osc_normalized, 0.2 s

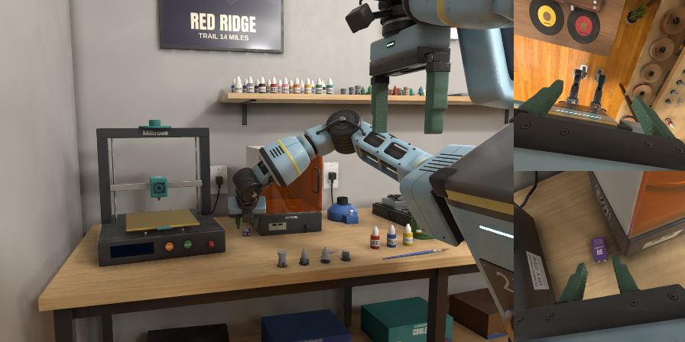R 438 -738 47, -12 -66 -74, -99 17 0, 41. L 364 -34 360, 0 0 -100, 0 -100 0, 110. Camera 685 427 357, -23 -97 -11, -97 24 -1

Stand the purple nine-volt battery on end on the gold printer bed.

[-0.019, -0.096, -0.082, 0.000, 0.000, 0.000, 0.25, 0.000, 0.000, 0.000, 0.000, 0.000, 0.000, -1.00]
